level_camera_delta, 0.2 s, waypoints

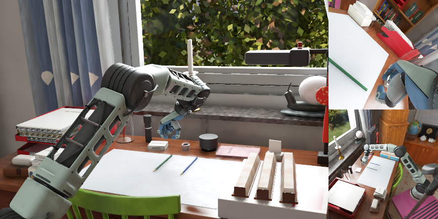R -5 496 1498, 1 100 2, -91 0 42, 7, tips 15 25 91, 15 54 92, 5 36 62, -8 33 56, -18 33 50. Camera 564, -1 25 97, 100 5 0

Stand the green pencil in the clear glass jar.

R506517492498498500501t500500500i501500500m500500500r500501500l500500500
